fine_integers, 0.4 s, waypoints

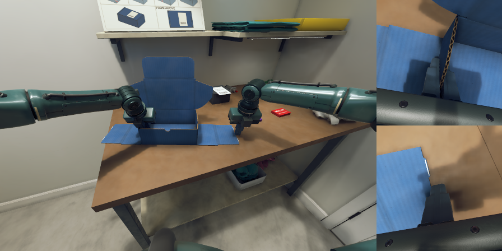R 544 -300 14, 17 -3 -99, -16 -99 1, 0. L 632 95 29, 49 -8 -87, -16 -99 0, 2. Base. Head -9 36. Camera 114 -13 391, 80 -12 -59, -15 -99 0
54408,-29980,1355,30994,-2510,2651,0,63216,9526,2854,29863,-2342,7964,239,0,0,0,-1498,6330

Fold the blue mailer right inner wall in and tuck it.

54511,-29363,3405,31575,-2671,2747,9,63214,9570,2159,29792,-2294,8176,0,3,15,3,-1492,6330
